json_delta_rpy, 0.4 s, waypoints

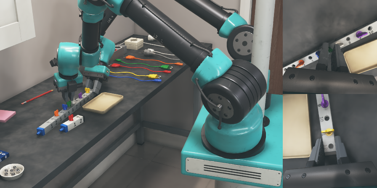R 638 -233 24, 5 62 -78, 100 -9 0, 25. L 660 -67 65, 23 -20 -95, -67 -74 -1, 11. Camera -85 1251 714, 30 -87 -40, -95 -31 -3

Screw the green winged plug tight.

{"right": {"position": {"x": -0.1, "y": 0.4, "z": -1.3}, "rotation": {"roll": 0.3, "pitch": 0.1, "yaw": 0.0}, "grip": 0.00}, "left": {"position": {"x": 1.7, "y": 2.2, "z": 0.4}, "rotation": {"roll": -0.3, "pitch": -0.1, "yaw": 23.7}}}
